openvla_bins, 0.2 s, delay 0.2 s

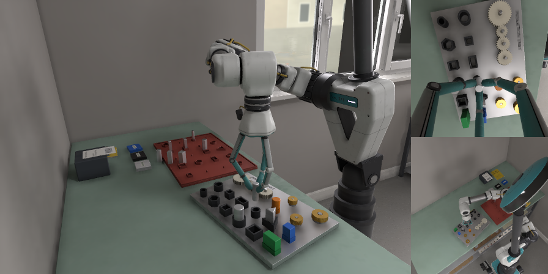R 129 125 704, 5 94 34, 99 0 -13, 12, tips 0 -13 199, 11 5 199, -10 6 199. Base. Camera 1301, -5 -94 -34

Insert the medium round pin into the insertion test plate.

128 128 128 128 128 128 0 128 128 128 128 128 128 128 128 128 128 128 128
